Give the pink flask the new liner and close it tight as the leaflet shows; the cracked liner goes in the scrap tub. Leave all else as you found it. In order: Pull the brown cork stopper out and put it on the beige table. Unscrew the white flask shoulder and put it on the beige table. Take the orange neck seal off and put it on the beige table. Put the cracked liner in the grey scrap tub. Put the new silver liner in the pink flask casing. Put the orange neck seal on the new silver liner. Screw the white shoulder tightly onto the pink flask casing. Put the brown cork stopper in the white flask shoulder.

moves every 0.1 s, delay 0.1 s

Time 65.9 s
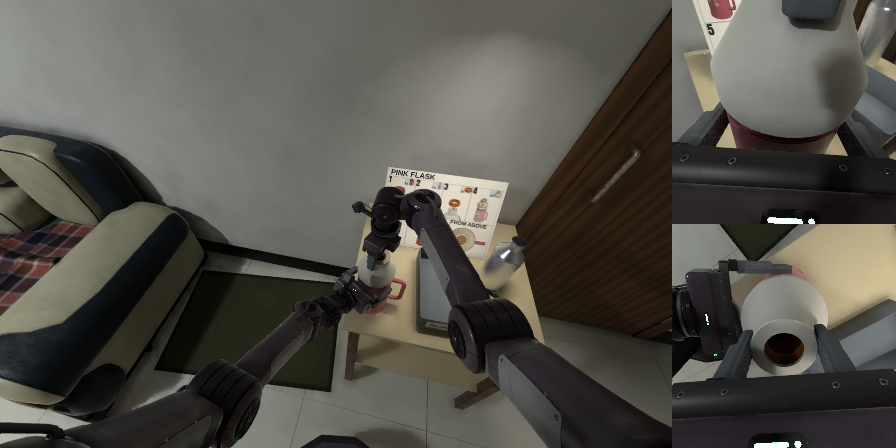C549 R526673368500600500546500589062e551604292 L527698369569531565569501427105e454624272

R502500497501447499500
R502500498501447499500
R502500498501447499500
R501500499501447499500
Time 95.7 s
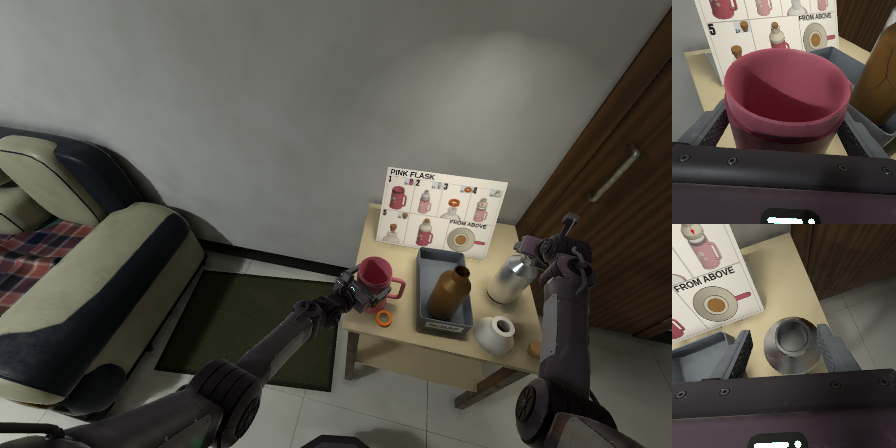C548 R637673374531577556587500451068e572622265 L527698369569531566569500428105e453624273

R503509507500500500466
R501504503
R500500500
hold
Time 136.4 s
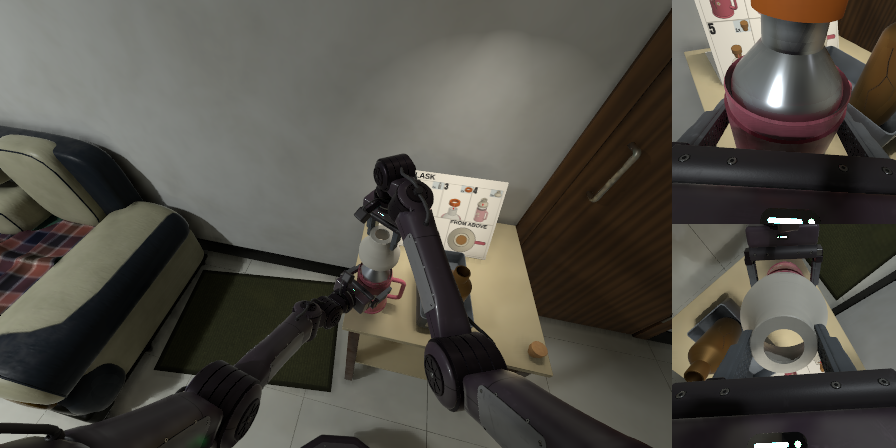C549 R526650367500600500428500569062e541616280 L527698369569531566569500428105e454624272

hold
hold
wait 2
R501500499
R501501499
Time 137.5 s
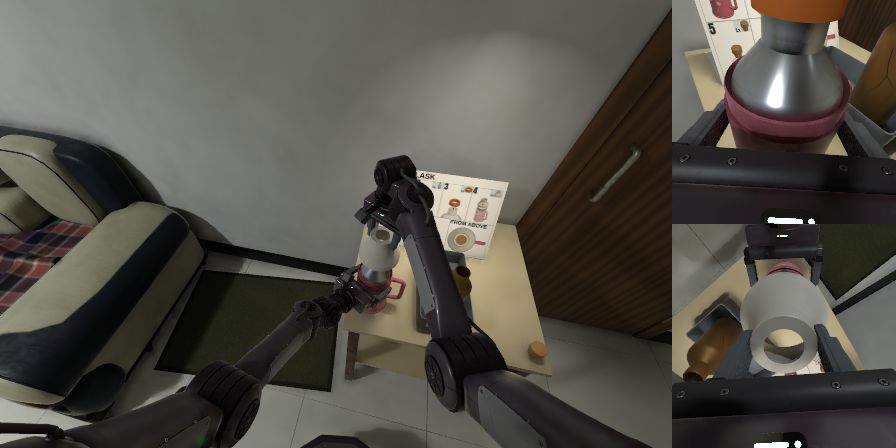C549 R526651367500600500427500568062e541616280 L527698369569531566569500428105e454624272

R500525498500483500500
R500528498500479500500
R500526498500475500500
R500522499501472500500
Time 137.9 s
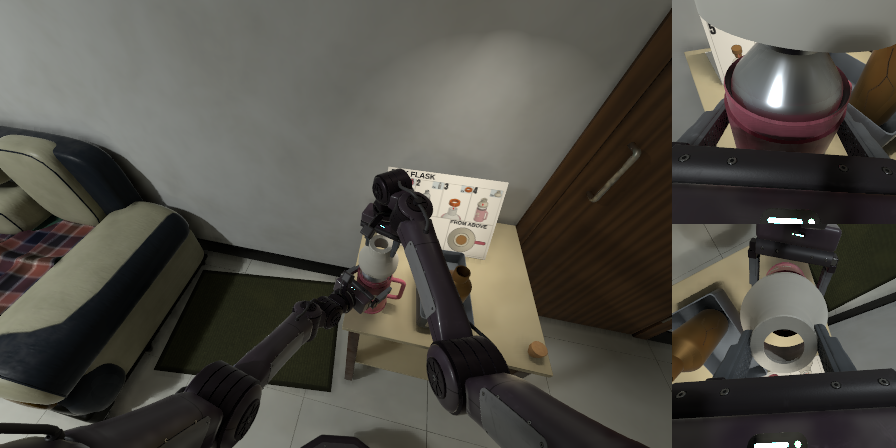C549 R526661367500600499413501549062e542617279 L527698369569531566569500428105e454624272

R500518499501475500500
R500515499500481500500
R500511499500488500500
R500509498500492500500
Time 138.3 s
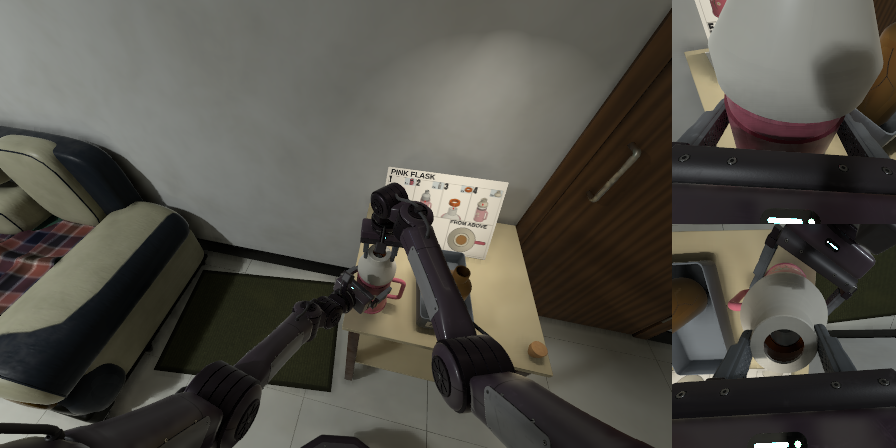C549 R526671367500600500401500512062e545616280 L527698369569531566569500428105e454624272

R500504498
hold
hold
R500500497500509500500
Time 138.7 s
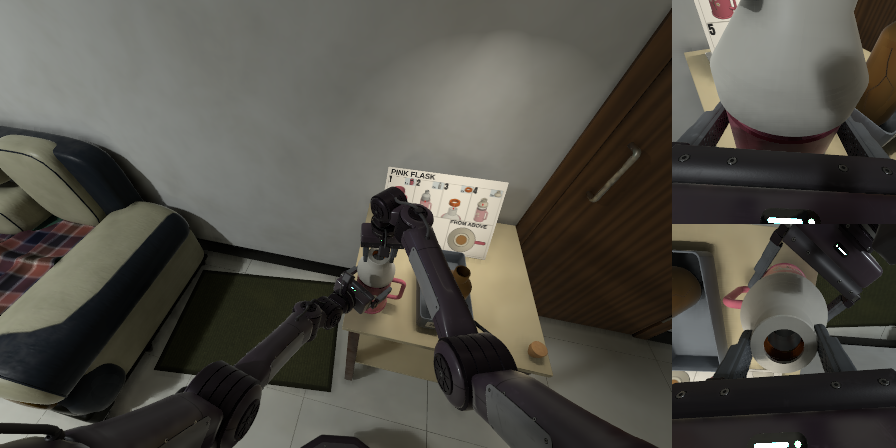C549 R526672368500600500400500507062e545616280 L527698369569531566569500428105e454624272

R500500497500519500500
R500500497500528500500
R500500498500536500500
R500500498500544500500
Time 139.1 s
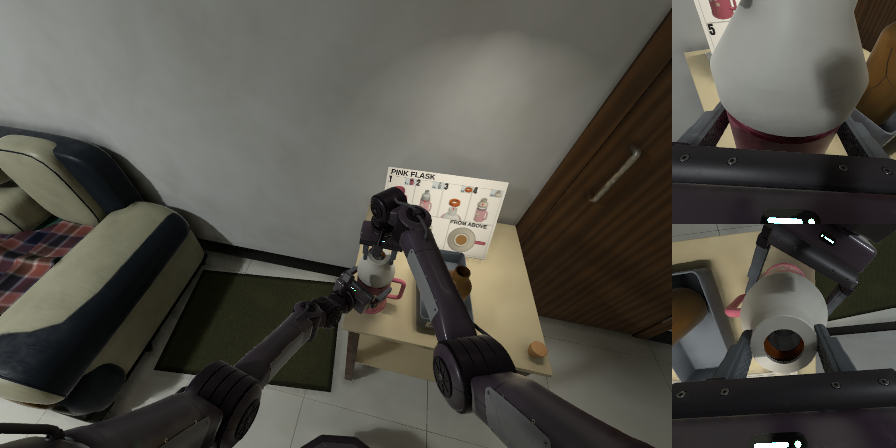C549 R526672368500600500405500532062e544617279 L527698369569531566569500427105e454624272

R500500497500550500500
R500500497500552500500
R500500497500553500500
R500500498500553500500
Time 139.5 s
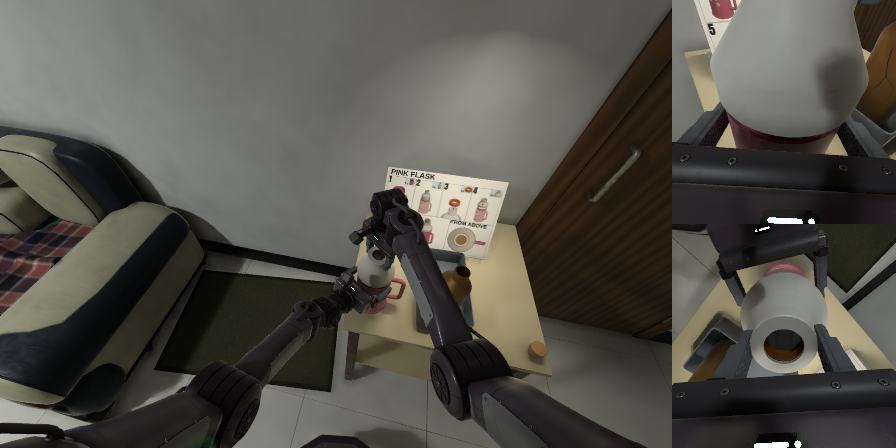C549 R526673368500600500458500591062e543618278 L527698369569531566569500428105e454624272

R500500498500553500500
R500500498500552500500e492494506
R500500498500551500500
R500500498500551500500
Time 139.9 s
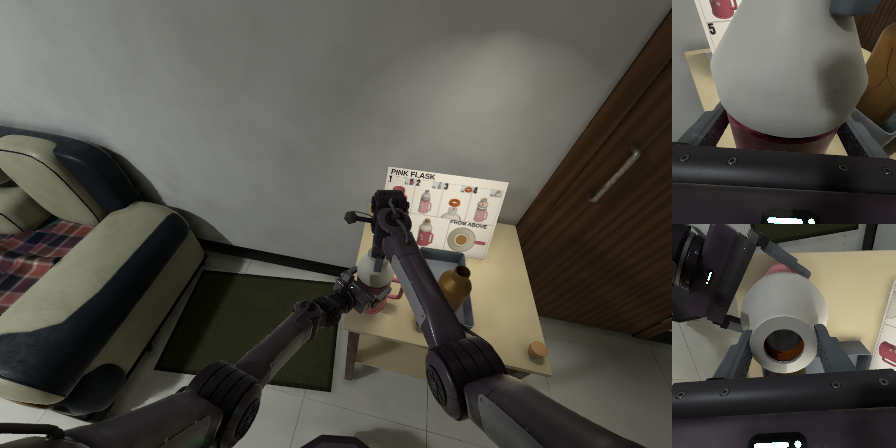C549 R526673368500600500537500593062e540616279 L527698369569531566569500428105e454624272

R500500498501552500500
R501500498501551500500e489489510
R501500498501551500500
R500500498500551500500e490489508
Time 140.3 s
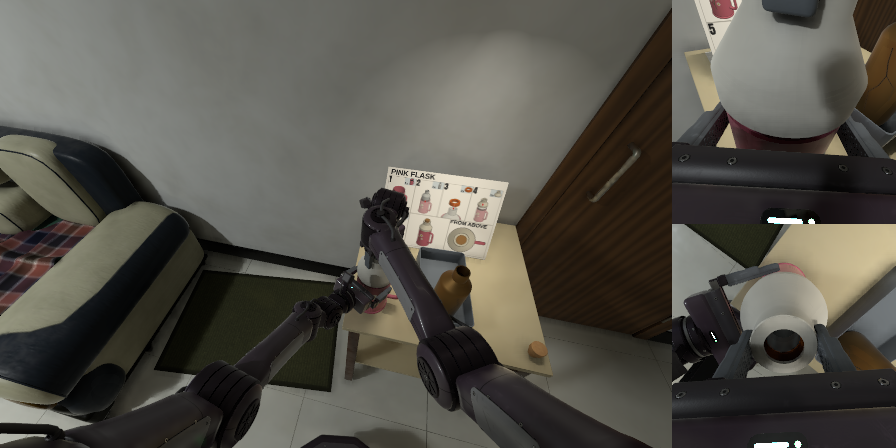C548 R526673367500600500592500539062e536612282 L527698369569531566569500428105e454624272

R500500498500551500500e495493505
R501500498500551500500e499498502
R501500498501551500500e500499501
R501500498501551499500e499498502
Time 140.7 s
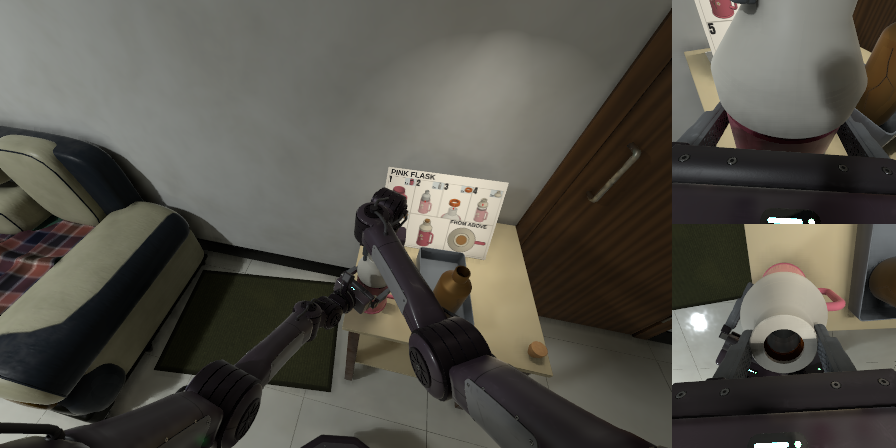C549 R526673367500600500592500461062e536612283 L527698369569531566569500428105e454624272

R501500498500551499500e500498502
R501500498500551500500e499498502
R501500498500551500500e499498502
R501500498500551500500e499498502
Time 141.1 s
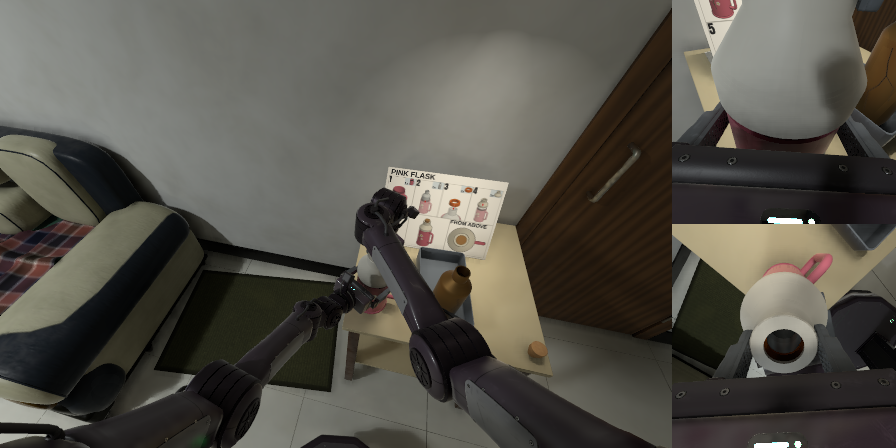C549 R526673367500600500537500407062e535612283 L527698369569531565569500428105e454624272

R502500497500551500500e499498502
R501500497500551500500e499498502
R501500498500551499500e500498502
R501500498500551499500e500498502
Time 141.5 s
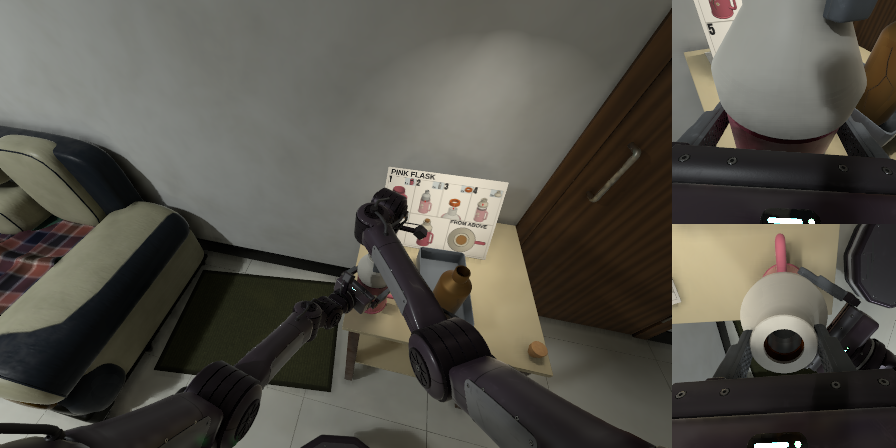C549 R526673367500600500460500408062e535612283 L527698369569531566569500428105e454624272

R501500498500550500500e500498502
R501500497500544500500e499498502
R501500497500536500515e499498502
R501500497500525500500e500499501
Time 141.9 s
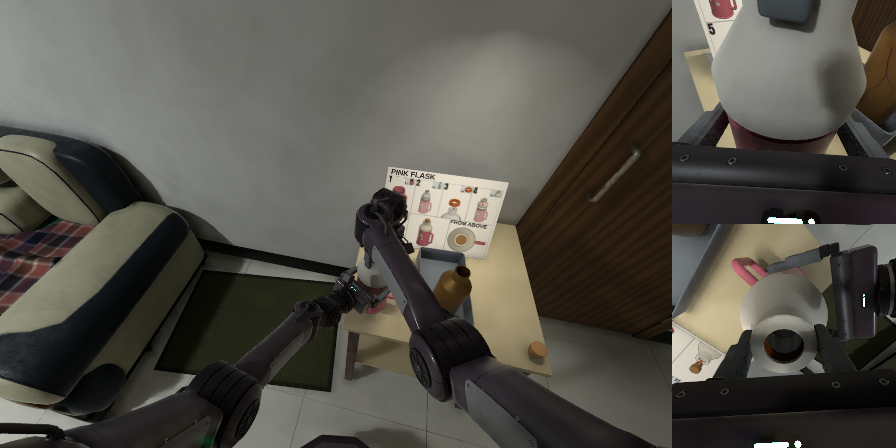C549 R526673368500600500410500457062e535612283 L527698369569531566569500427105e454624272

R501500497500516500500e501499501
R501500498500508500500
R500499499
hold
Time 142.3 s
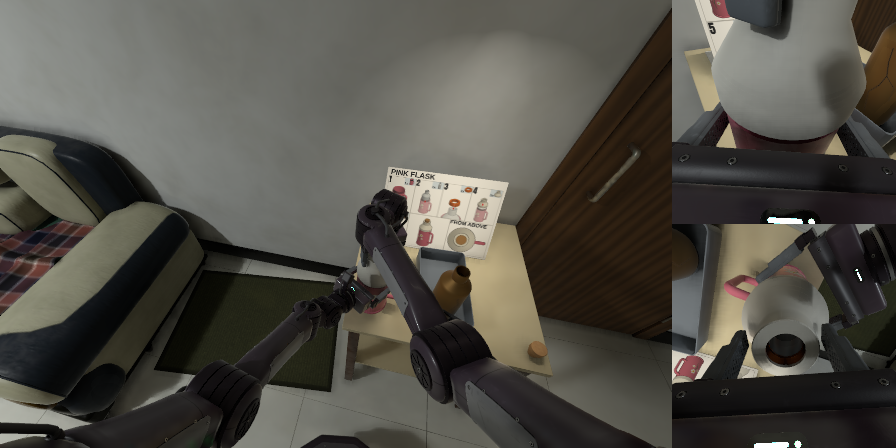C549 R527674367500600500402500478077e536612283 L527698369569531566569500428105e454624272

hold
hold
hold
R500499498500491499500
R500499498500481499500
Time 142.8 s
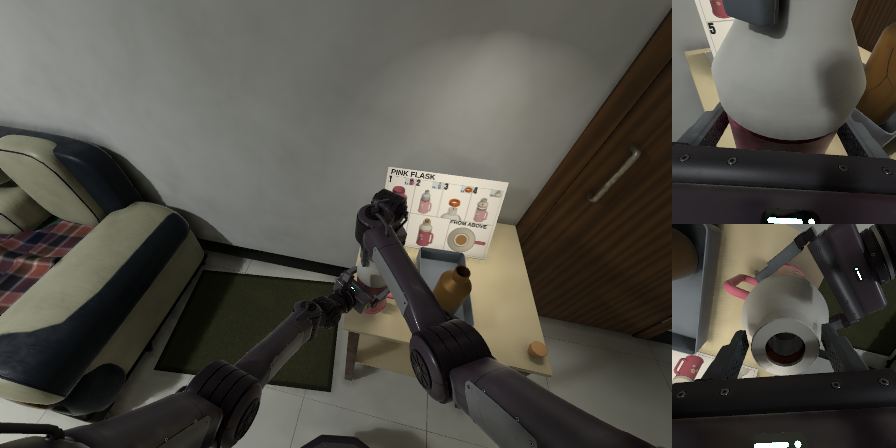C549 R526674367501600500404501472077e536612282 L527698369569531566569500428105e454624272

R500499498500472500500
R500498499500464501500
R500498499500457500500
R501499498500452500500
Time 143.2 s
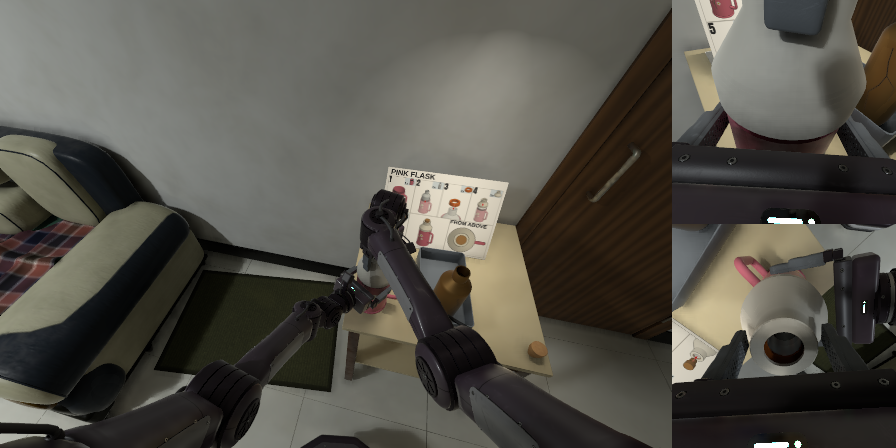C549 R526674367501600500432500427077e539615280 L527698369569531566569500428105e454624272

R500499498500450500500
R500499499500450500500
R500499499500449500500
R500499499500449500500
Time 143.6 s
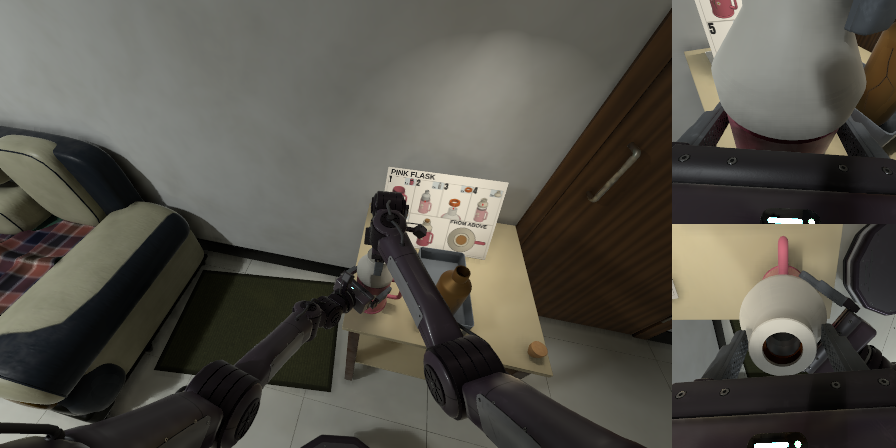C549 R526674367501600500504500400077e542617278 L527698369569531566569500428105e454624272

R500499498500450500500
R500499498500450500500
R500499498499449500500
R500499499499449500500
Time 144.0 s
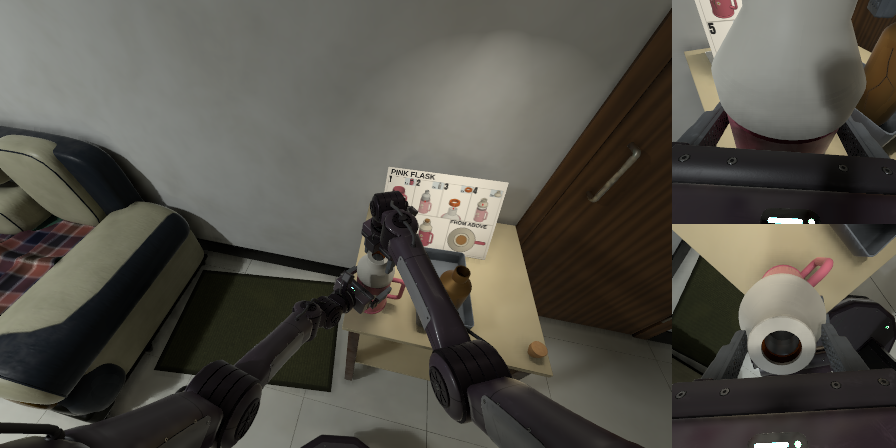C549 R526674367501600500574499433077e543618278 L527698369569531566569500428105e454624272

R500499499500450500500
R500499498500450500500
R500499498500450500500e505491512
R500499499500449500500
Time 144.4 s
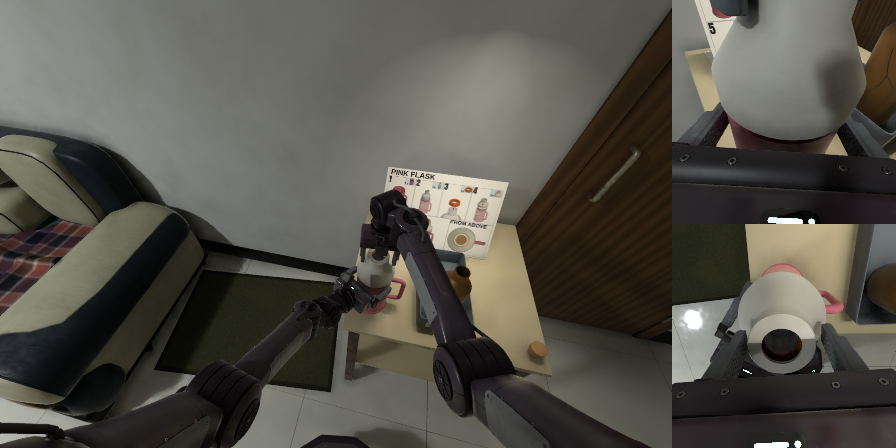C548 R526674367501600500600499504077e545616280 L527698369569531566569500428105e454624272

R500499499499449500500
R499498499499450500500
R499498498500450500500
R500499498500449500500
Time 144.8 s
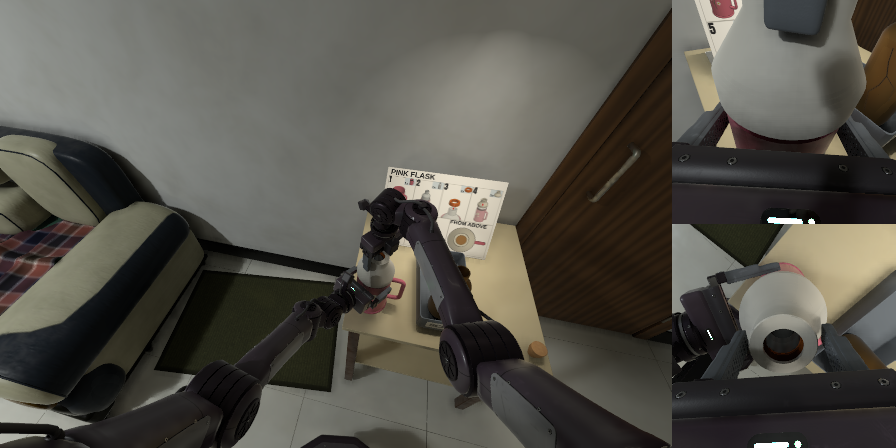C549 R526674367501600500567499574077e548612284 L527698369569531566569500428105e454624272

R500499499499449500500
R500499499499450500500
R500498498500450500500
R500498497500450500500
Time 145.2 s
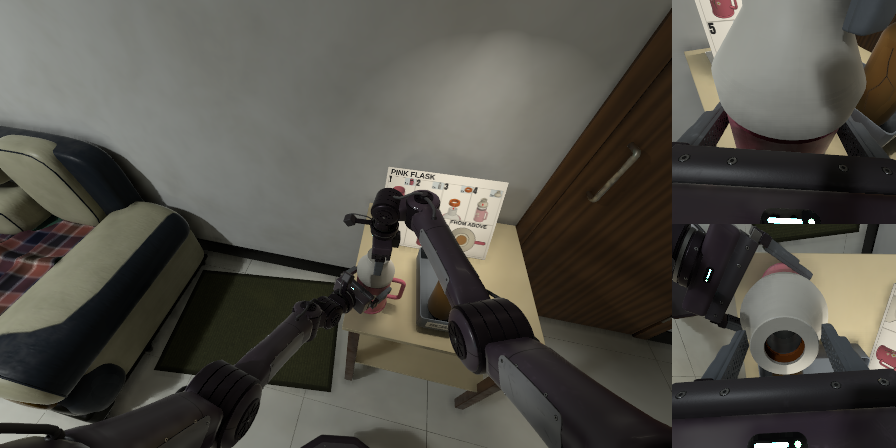C549 R526674367501600500505500600077e550607289 L527698369569531566569500428105e454624272

R500499498500449500500
R500499498500449500500
R500498498499450500500
R500498498499450500500
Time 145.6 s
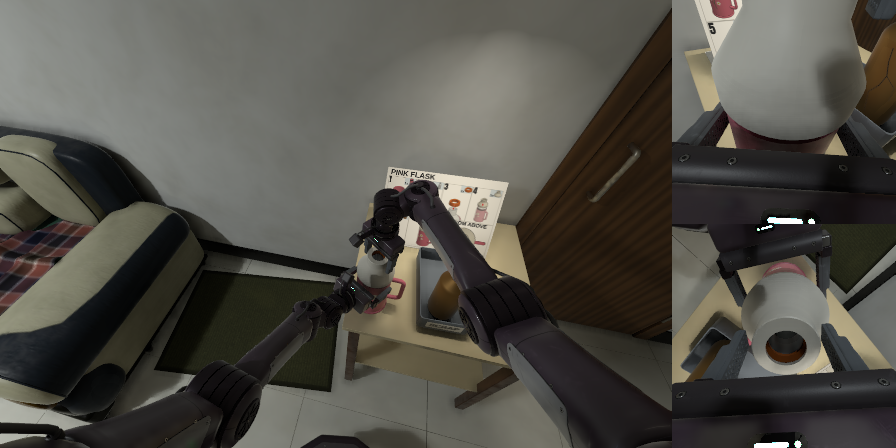C549 R526674367500600500426500567077e554600295 L527698369569531566569500428105e454624272

R500498498500449500500
R500499498500449500500
R500499498500449500500
R499498498500450500500
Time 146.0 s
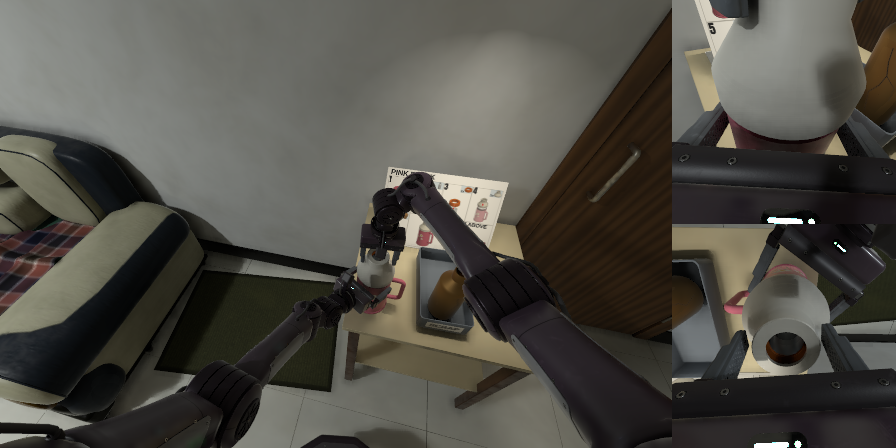C549 R527674367501600500400501494077e555595298 L527698369569531566569500428105e454624272

R499498498500457500500
R500499498500465500475
R501499498500474500500
R500498498500484500500
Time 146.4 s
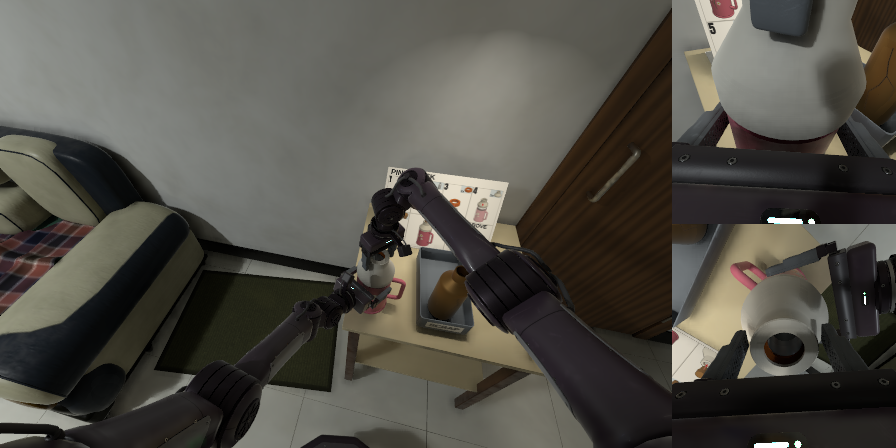C549 R527674367501600500418501442077e556593299 L527698369569531566569500428105e454624272

R499498498500492500500
hold
R500499498
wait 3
R500499498500509500500e497503499
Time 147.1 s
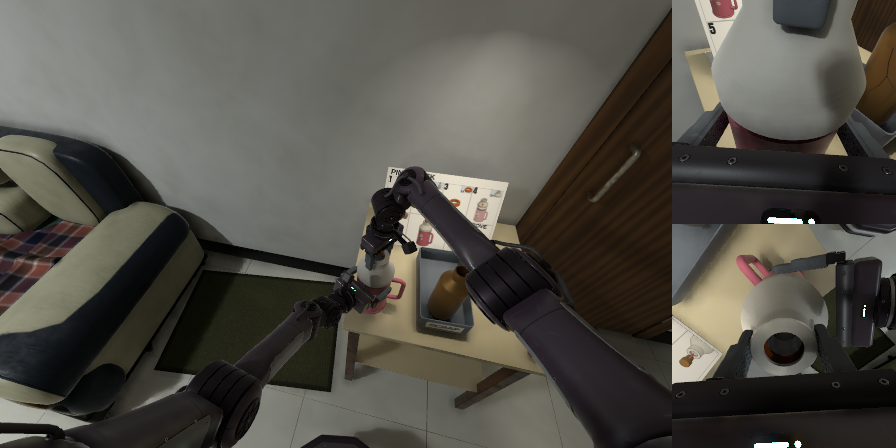C549 R526674367501600500423500437062e556592299 L527698369569531566569500428105e454624272

R500499498500519500500
R500499497501528500500
R500499498501536500500
R500499498500544500500
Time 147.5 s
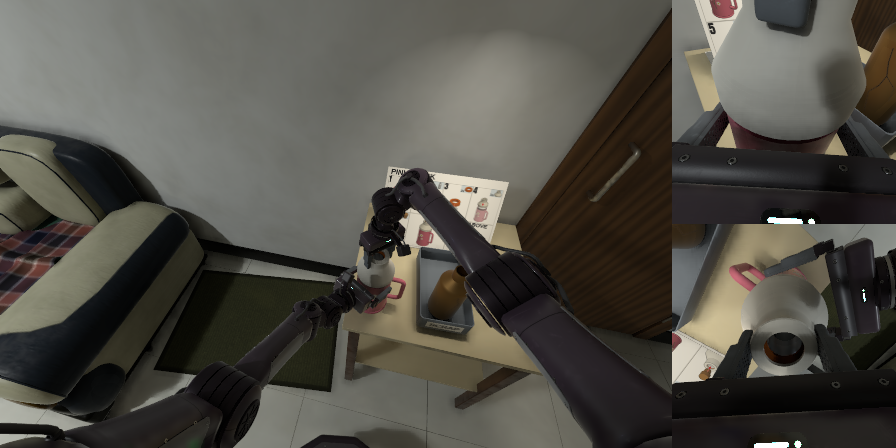C549 R526673367501600500406500466062e555595298 L527697369569531566569500428105e454624271

R500499498501549500500
R500499498501550500500
R500499498501551500500
R500499498501551500500
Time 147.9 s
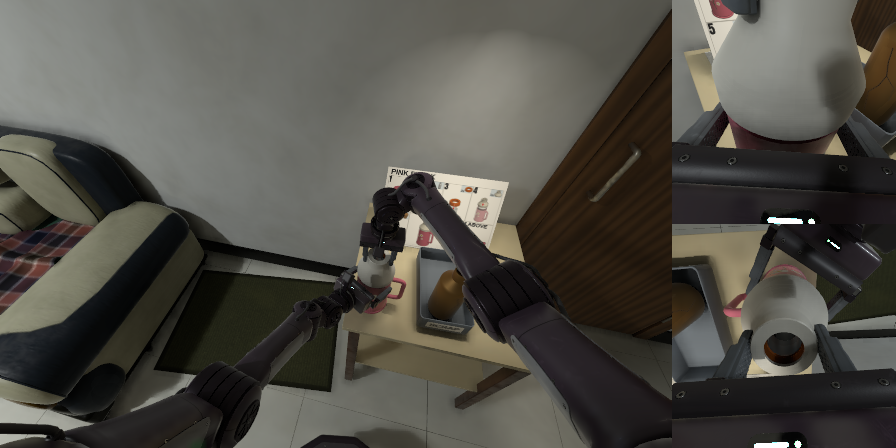C549 R526674367500600499408500539062e554598296 L527697369569531565569500428105e454624271

R500499498501551500500e495510493
R501499499501551500500
R501499498501551500500
R501499498501551499500
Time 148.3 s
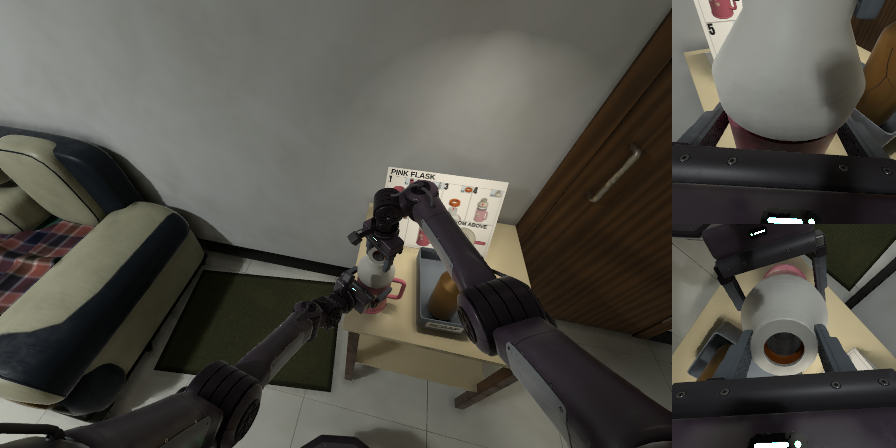C549 R526674367500600500454500589062e553602293 L527698369569531566569500427105e454624272

R500499498501551499500
R501499498501551500500
R501499498500551500500
R501499498500551500500
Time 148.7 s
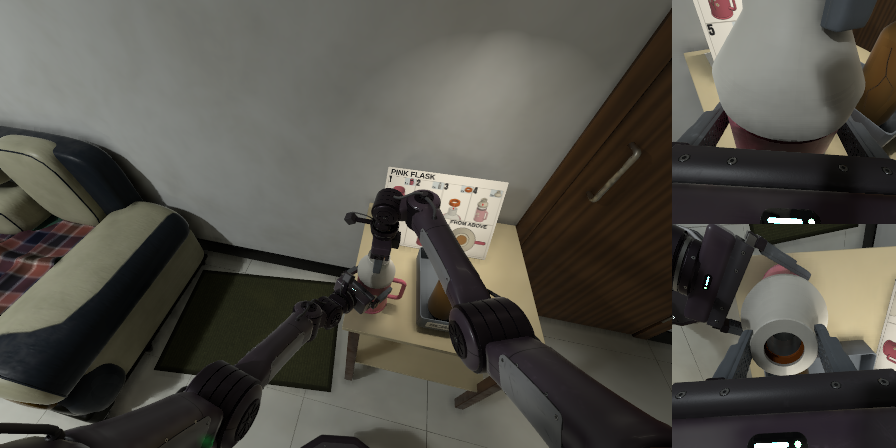C549 R526674367500600500540500592062e549610287 L527698369569531566569501427105e454624272

R500499498500550499500
R500499498500551499500
R500499498501551499500
R500499497501551499500
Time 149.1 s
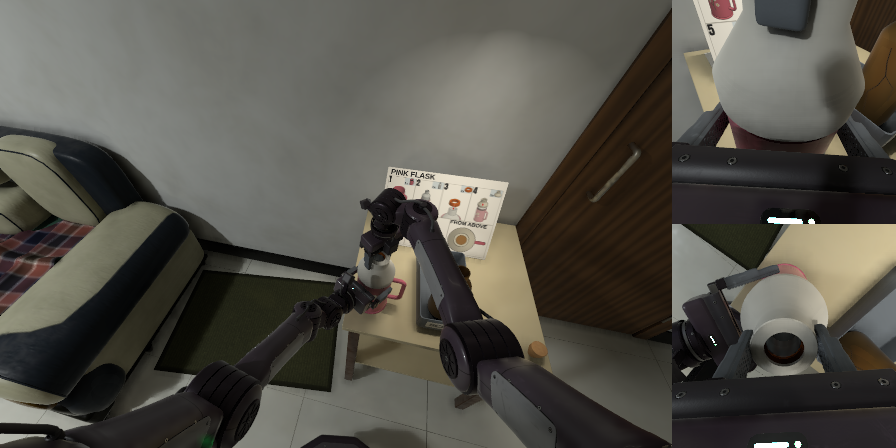C549 R526674367500600500593500536062e546615282 L527698368569531566569500427105e454624272

R500499497500550499500
R500499498500550500500
R500499498500551500500
R500499498500551499500
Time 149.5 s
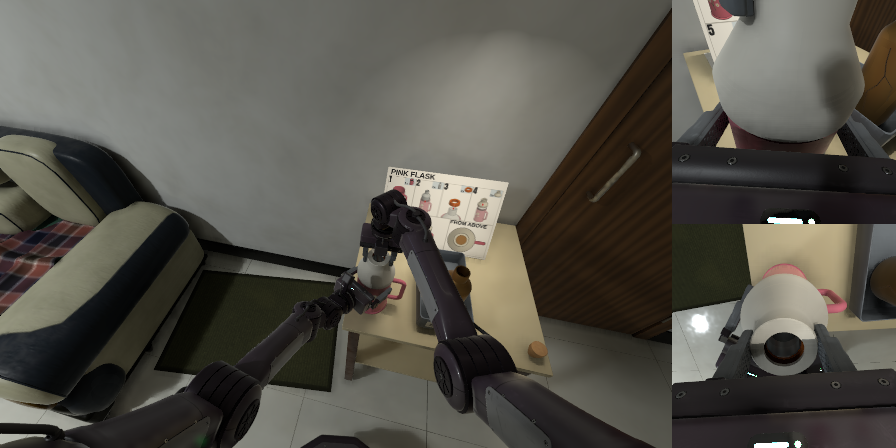C549 R526674367500600500595500469062e544617279 L527698368569531565569500427105e454624272

R500499498500551499500
R499499498500551499500
R499499498500550499500
R499499498500550500500
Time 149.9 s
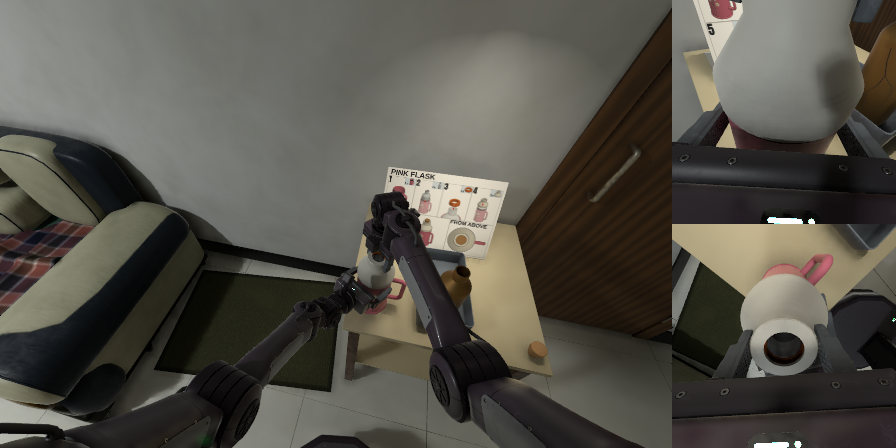C549 R526674367500600500536500407062e542618277 L527698368569531566569500427105e454624272

R500499498500551500500
R499499498500551500500
R499499498500551500500
R499499499500550500500
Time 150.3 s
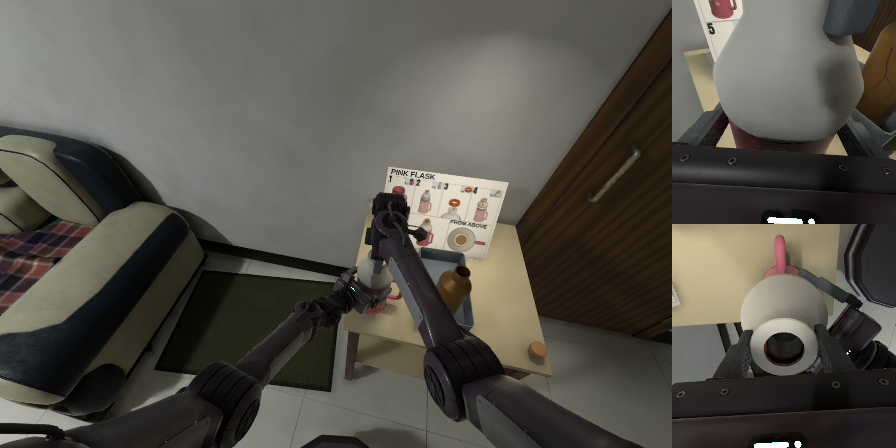C549 R527675367500600500468500405062e540617278 L527698369569531566569500428105e454624272

R499499499500549500500
R500499499500543500500
R500499499500535500515e493491508
R500499499500525500500
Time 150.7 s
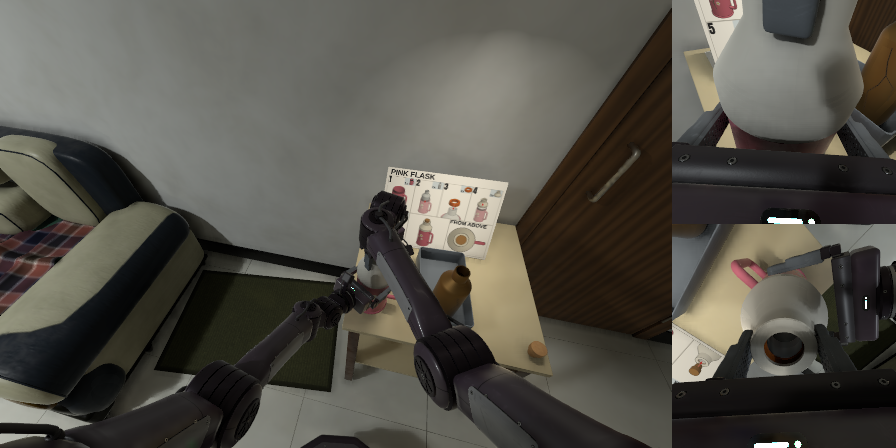C548 R526675367500600500410500457062e536613282 L527698369569531565569500427105e454624272

R500499499500516500500
R500499499500508500500
hold
hold
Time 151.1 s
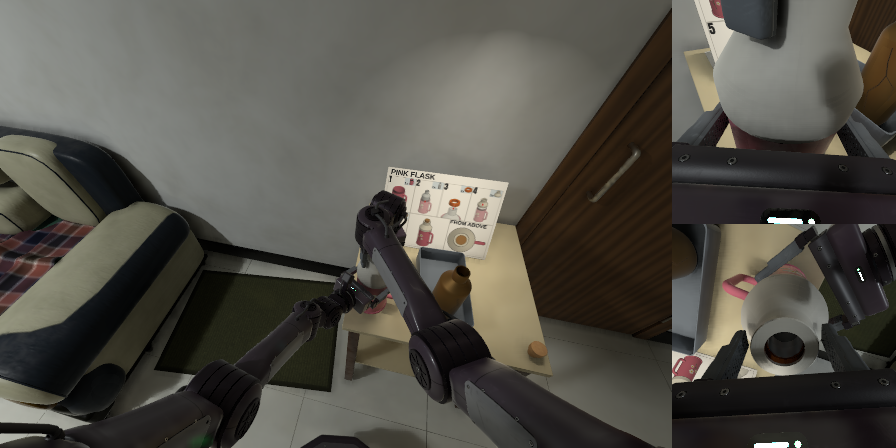C549 R526675367500600500403500477077e535612283 L527698369569531565569500428105e454624272

hold
hold
R501498498500491500500
R501498498500482500500
R500499498500473500500
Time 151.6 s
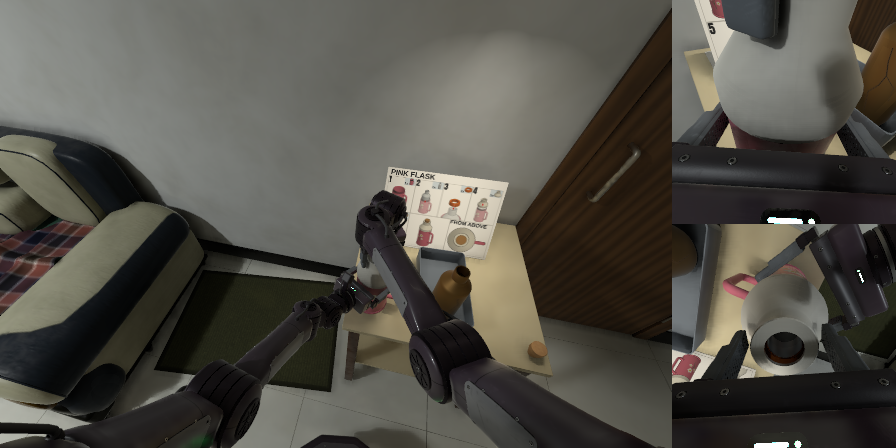C549 R526675367500600500404500472077e536612282 L527698369569531565569500428105e454624272

R500499499500464500500
R500499499500456500500
R500499498500451500500
R500499498500450500500
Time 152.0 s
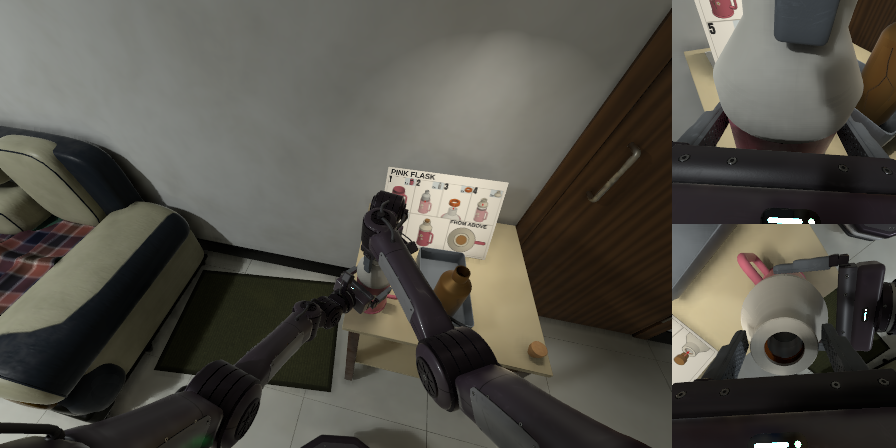C549 R526675367500600500440500420077e539616279 L527698369569531565569500428105e454624272

R500499498500450500500
R500499498500450500500
R500499499500450500500
R500499499500449500500
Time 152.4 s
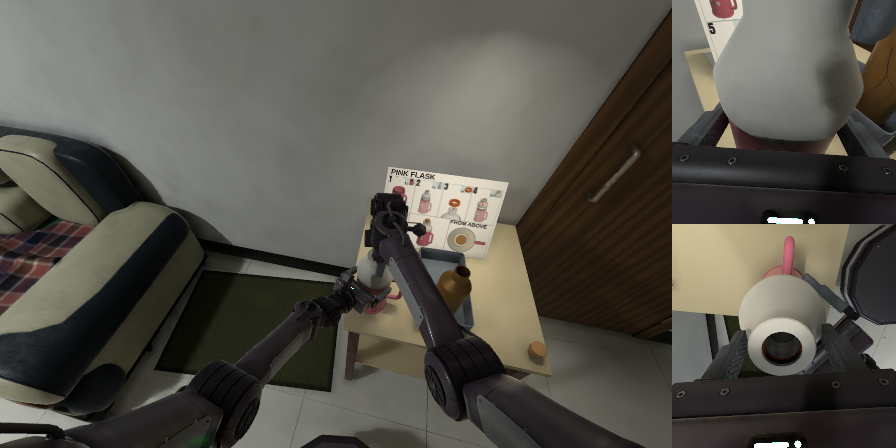C549 R526675367501600500513500401077e542617278 L527698369569531565569500428105e454624272

R500499499500449500500
R500499499500450501500
R500499499499450500500
R500499498500449500500
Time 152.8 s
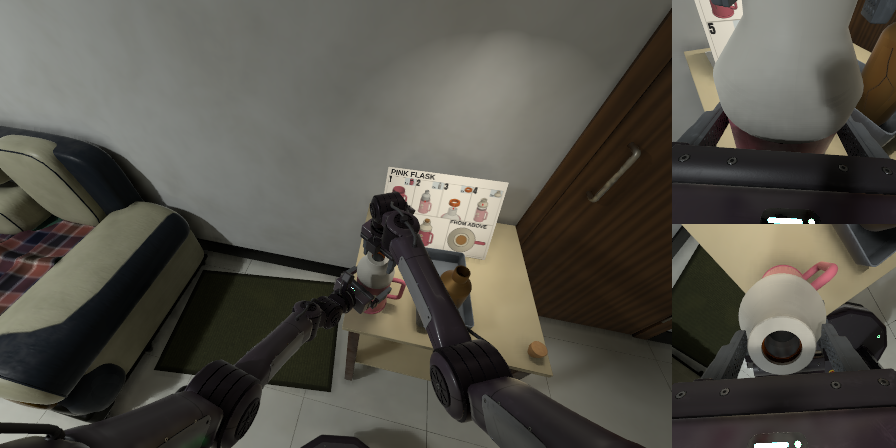C549 R526675367500600500580500440077e544617278 L527698369569531566569500428105e454624272

R500499498500449500500
R500499499500450500500e506490513
R500499499500450500500
R500499498499449500500
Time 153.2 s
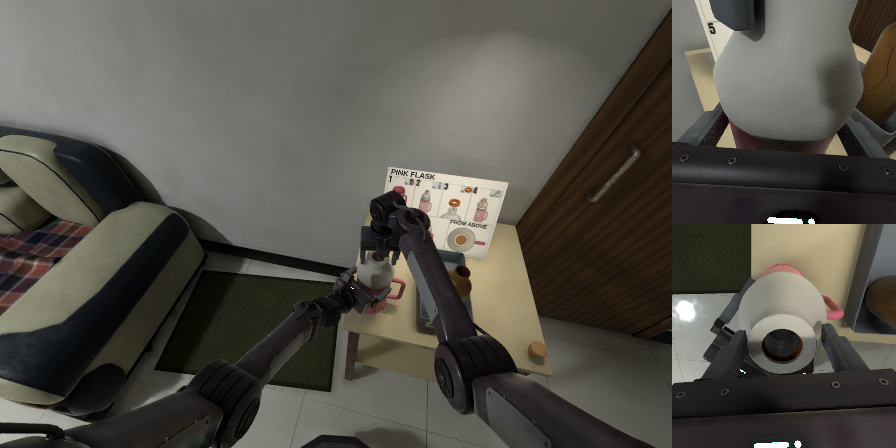C549 R527675367501600501599499514077e546615281 L527698369569531566569500428105e454624272

R499499498499449500500
R499498499500449500500
R500499498500449500500
R500499498500450500500
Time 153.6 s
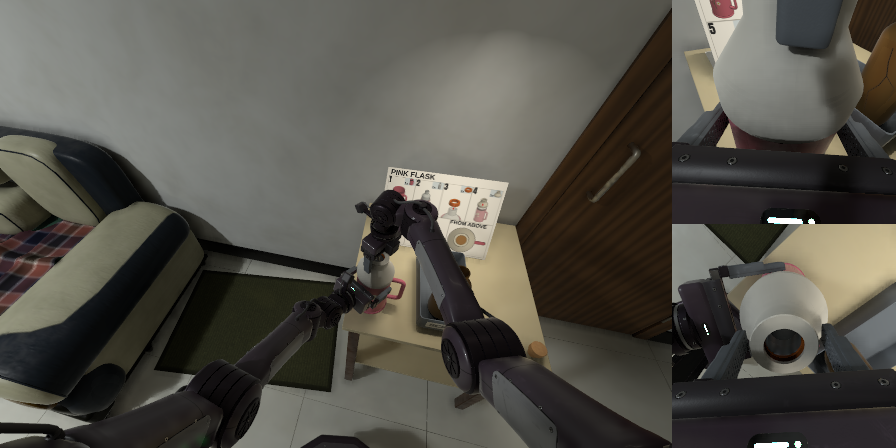C549 R526675367500600501559499581077e549611286 L527698369569531566569500428105e454624272

R500499498500450500500
R500498499499450500500
R500498498499450499500
R500498498500449500500
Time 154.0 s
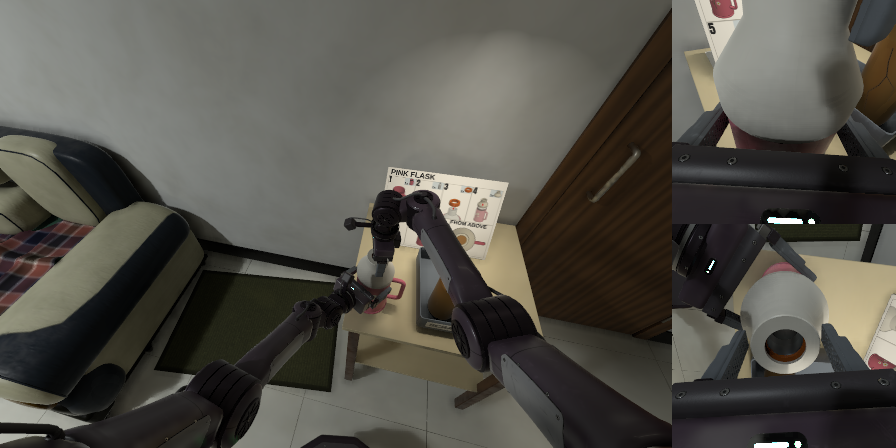C549 R526675368500600500485500599077e552604292 L527698369569531566569500428105e454624272

R500499498500449500500
R500498498500450500500
R500498498500450500500
R500499498500449500500
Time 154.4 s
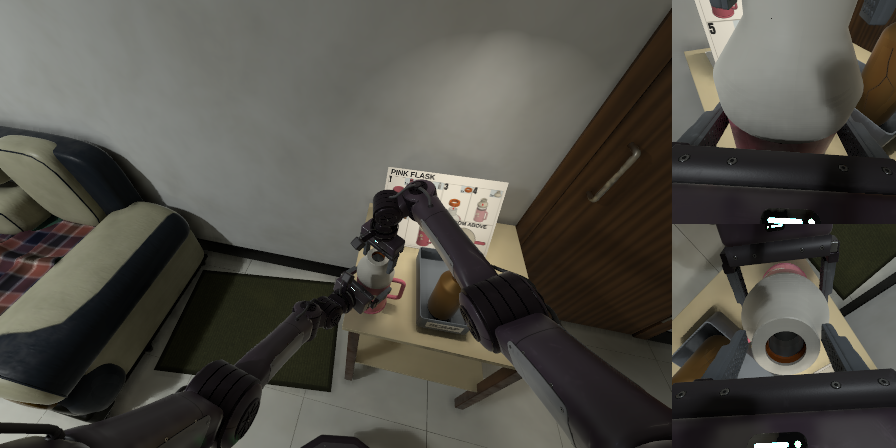C549 R527675367501600500419500559077e555599296 L527698369569531566569500428105e454624272

R499499498500449500500
R499498498500449500500
R500498499500451500500
R500499498500457500500
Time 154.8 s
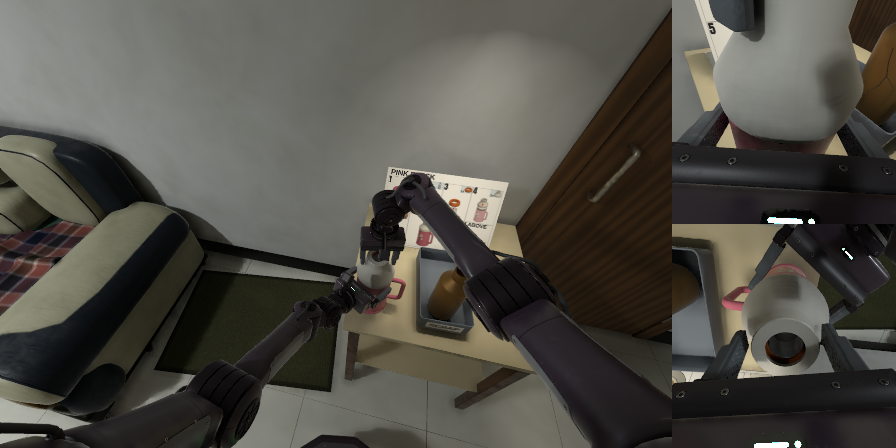C549 R526675367500600500401500485077e555594298 L527698369569531566569500428105e454624272

R500499497500464500475
R500498498500474500500
R500498498500484500500
R499499498500492500500
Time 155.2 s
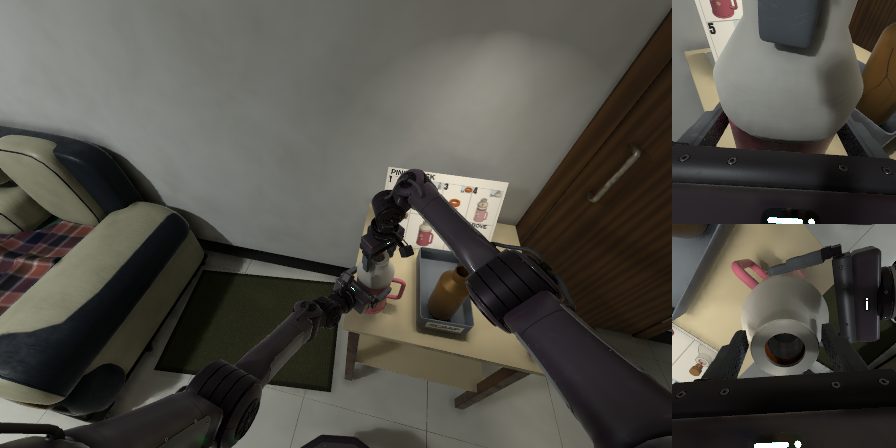C549 R527675367500600500418501442077e556593299 L527698369569531566569500428105e454624272

hold
hold
hold
hold
R500499498500509500500e496502500
